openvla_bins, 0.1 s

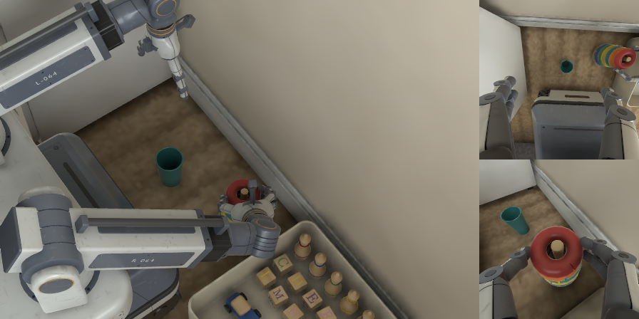R 14 85 1858, -13 -31 94, 99 -12 10, 74, tips 0 -50 145, 12 39 146, -12 42 146. L -166 -196 1757, -4 50 87, 60 71 -38, 126, tips 0 75 145, 12 -74 147, -12 -74 147. Camera 1841, 4 -50 -87

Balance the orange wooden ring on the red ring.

128 125 124 128 128 128 120 128 128 128 128 128 128 128 128 128 128 128 128 128 128 128 255 128 128 128 128 128 128 128 128 128
